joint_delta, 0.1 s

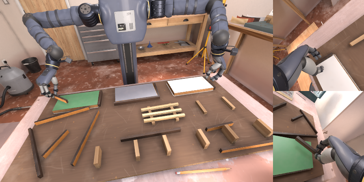R joints 45 91 -72 126 25 -59 89, 443 -441 79, 12 -7 -99, 88 -46 14, 5, tips 15 37 123, 23 58 125, 6 56 125, -11 42 56, -22 42 51. L joints 97 76 -117 101 77 -76 119, 455 445 59, 0 -43 -90, 1 -90 43, 31, tips 15 -24 124, 23 -70 126, 6 -69 125, -10 -40 66, -21 -39 60. Torso joints 637. Base. Camera 1009 -45 482, -78 7 -63, 14 99 -6

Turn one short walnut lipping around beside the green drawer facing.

R495513502472518605419495t501518493i499491497m499491496r500500500l500500500 L500500500500500500500501t500500501i500500500m500500500l500500500 B500500500
